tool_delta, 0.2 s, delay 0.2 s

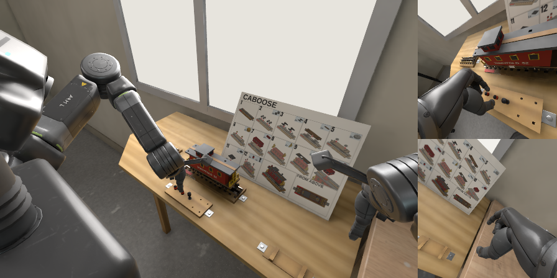R 287 389 266, 0 100 0, 64 0 77, 41, tips 15 8 124, 15 85 125, 7 43 74, -10 40 66, -22 39 60. L -111 530 511, 0 100 1, 9 1 -100, 12, tips 15 -28 124, 15 -66 125, 6 -43 74, -10 -40 66, -21 -39 60. Base. Camera 586, -2 56 82, 100 3 0

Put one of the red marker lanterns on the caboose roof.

R500500500500500500501t499500500i500500500m500500500r500500499l500500499 L499500508499500500501t500499500i500499500m500500501r500500500l500500500 B500500500
